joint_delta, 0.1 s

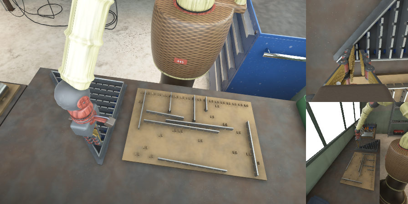R joints 21 43 36 67 0 34 63, 639 -233 57, 0 0 -100, -100 -10 0, 12. Torso joints 384. Camera 856 15 714, -55 -11 -83, -26 97 4

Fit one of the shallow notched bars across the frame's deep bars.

R496482503514500501504500
